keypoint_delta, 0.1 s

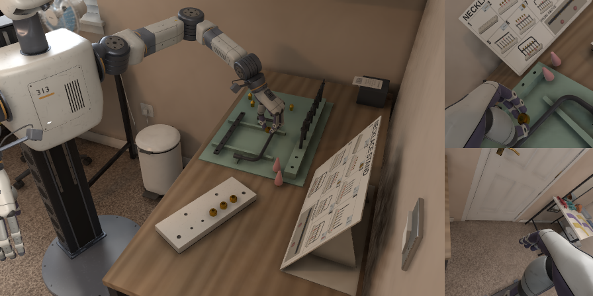R -437 655 547, -1 100 0, 39 0 -92, 96, tips 15 -12 123, 21 106 124, 4 106 125, -13 107 122, -28 104 102. L 157 800 1114, 0 100 0, -81 0 58, 15, tips 15 -29 125, 24 -60 126, 6 -58 126, -10 -41 61, -21 -40 55. Base. Camera 897, 0 62 78, 100 1 0

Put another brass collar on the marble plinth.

R500500500 L480497443512500489488500507t501493499i499503499m500502498r500500500l500500500 B500500500
